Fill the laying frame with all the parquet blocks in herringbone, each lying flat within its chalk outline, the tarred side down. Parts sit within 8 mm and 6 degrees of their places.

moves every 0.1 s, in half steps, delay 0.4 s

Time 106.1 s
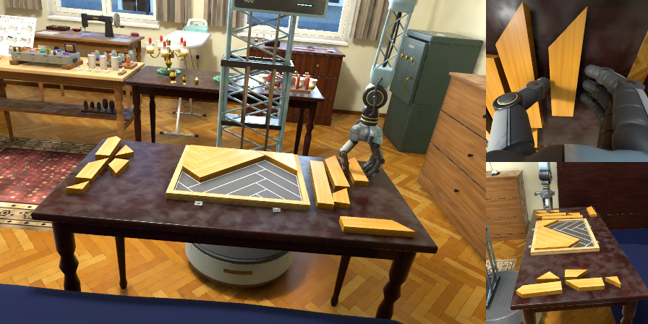C526 R621646558500600500600500498060t500457676i530540678m500540678r470540678e617461569

Rt500508499i500495499m500495499r500495499
Ri500495500m500495500
Rt500508499i500494500m500494500r500495500
Rt500509498i500494499m500494499r500494499
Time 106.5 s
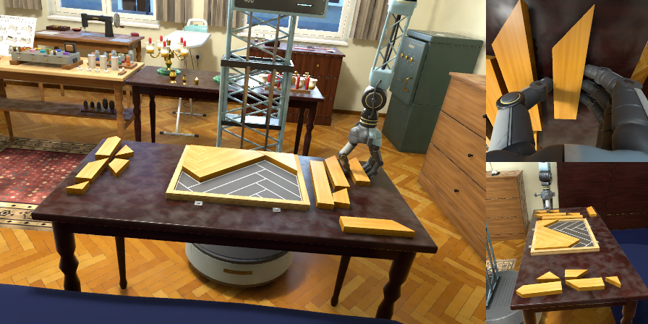C526 R620648558500600500600500498049t500464675i530536677m500536678r470536678e617463568

R499502504t500511498i500493499m500493499r500493499
Rt500512498r500493499
hold
R498492502t500513497i500492499m500492499r500492499
R498478502
R496458501500502500500
R490440502500508500500
R477436498500518502500
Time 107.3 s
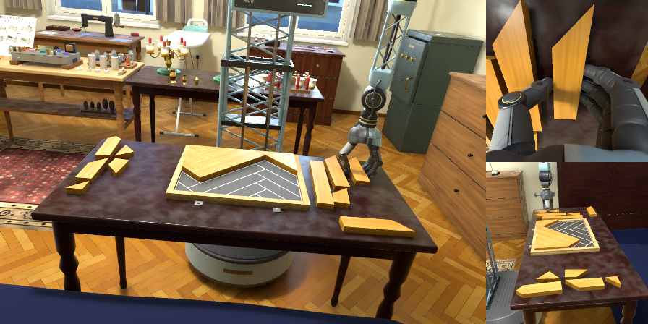C526 R620648558500600500600500498047t500465675i530535678m500535678r470535678e617462568

R459448496501534504500
R442464493503550508500
R427478489504562510500
R421486488504568510500
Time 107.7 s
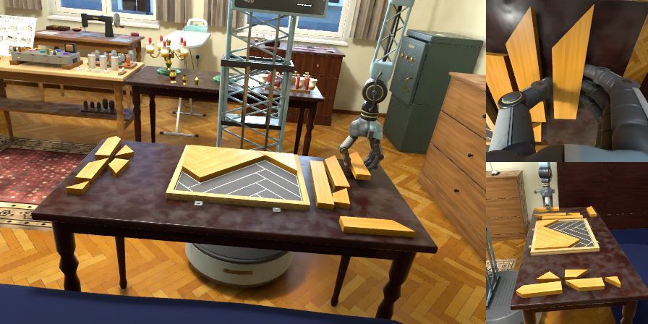C526 R619637558500600500600500493046t500465676i530534678m500534678r470534678e614451568

R421492488505570507500
R421494486505570507500
R419494487507570507500
R421496488507570505500
